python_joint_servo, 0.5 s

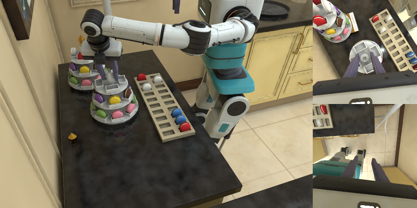R joints 134 52 -88 134 -45 97 -95, 240 -179 249, 0 0 -100, 0 -100 0, 50. L joints 104 41 -97 53 -63 97 -85, 568 302 175, -6 -33 -94, -99 17 0, 40. Torso joints 390. Base. Camera 472 1120 707, -7 -76 -64, -99 10 -1
right.servo_j([2.334, 0.911, -1.539, 2.331, -0.790, 1.688, -1.663])
right.gripper.move(0.050)
left.servo_j([1.822, 0.718, -1.698, 0.931, -1.096, 1.694, -1.480])
left.gripper.move(0.040)
torso.move(0.390)
base.move(0.000, 0.000, 0.000)

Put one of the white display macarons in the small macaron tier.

left.servo_j([1.875, 0.675, -1.680, 0.864, -1.091, 1.777, -1.490])
